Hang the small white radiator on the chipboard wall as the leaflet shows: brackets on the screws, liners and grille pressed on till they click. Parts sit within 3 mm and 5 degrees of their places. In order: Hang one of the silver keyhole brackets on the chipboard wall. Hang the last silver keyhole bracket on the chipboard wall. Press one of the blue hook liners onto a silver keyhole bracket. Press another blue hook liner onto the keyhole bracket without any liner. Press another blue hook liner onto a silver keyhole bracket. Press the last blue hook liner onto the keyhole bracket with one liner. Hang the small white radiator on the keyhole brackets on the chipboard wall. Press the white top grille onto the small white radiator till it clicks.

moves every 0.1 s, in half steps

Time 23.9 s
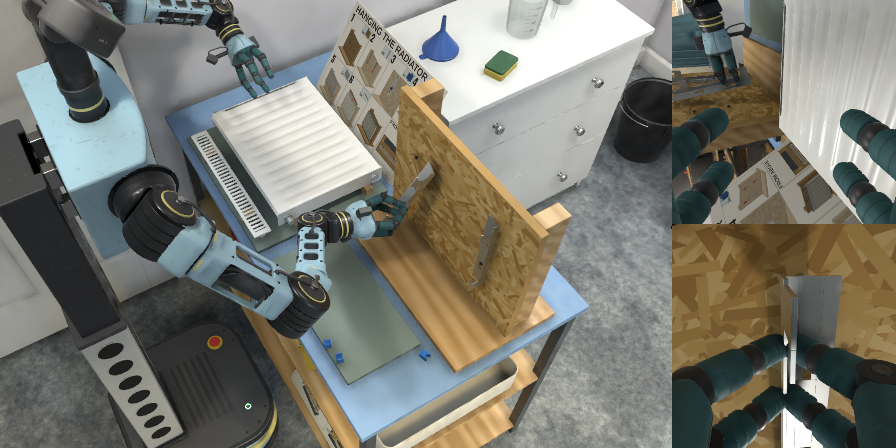C553 R529813494588520544460480589000t518495629i519507630m481506630r481494630e477764403 L446798583552544426475590536064t519540631i519460631m481460631r481540631e362740582

R479438586484460440500e513492549
R482456562488472457500i500464472
R490474532
hold
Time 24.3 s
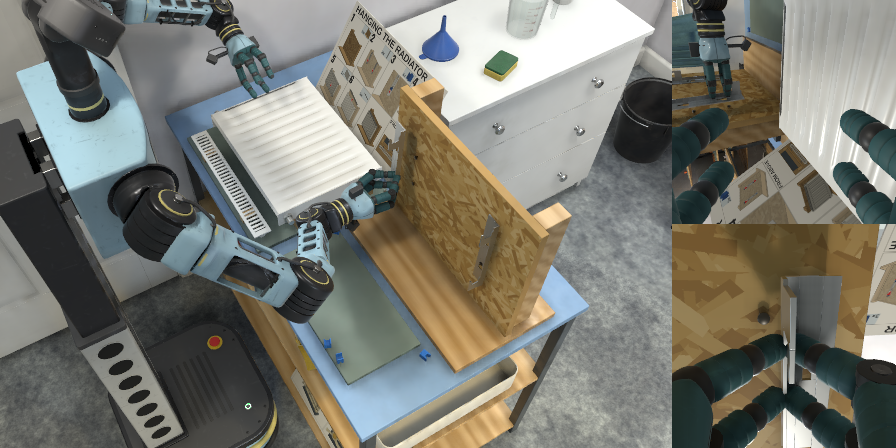C553 R526805506581501558442500581000t518495630i519507630m481506630r481494630e478763409 L446798583551544426475590536064t519540631i519460631m481460631r481540631e362740582

hold
hold
R516508491
R536516484501498499500
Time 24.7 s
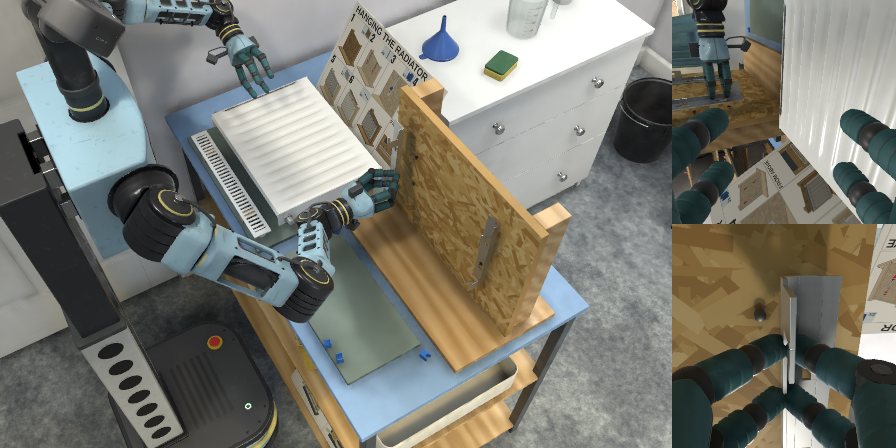C553 R527805506581500558442500581000t518495630i519507630m481506630r481494630e479763409 L446798583552544426475590536064t519540631i519460631m481460631r481540631e362740582

R550524477
R550524477500498497500
R540516485
R528508496
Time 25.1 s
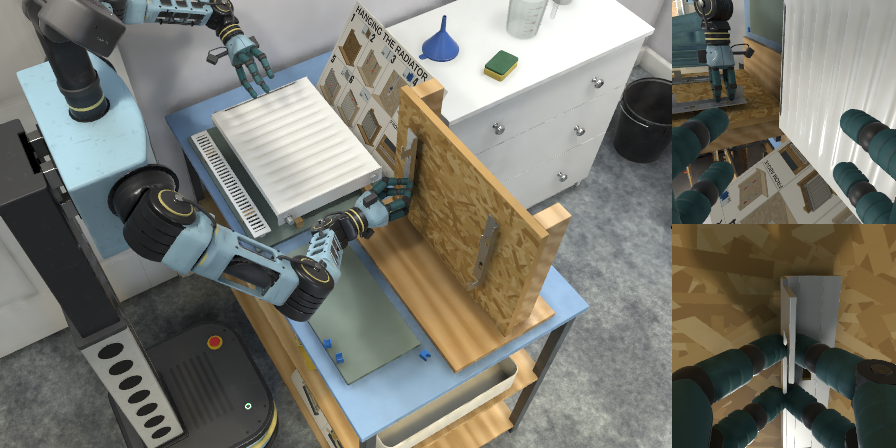C553 R535809503580499559441501580000t518495630i519507630m481506630r481494630e479763410 L446798583551544426475590536064t519540631i519460631m481460631r481540631e362740582

R520500505t500521487m500465472r500532476
R515500508
R512506505
R504514501
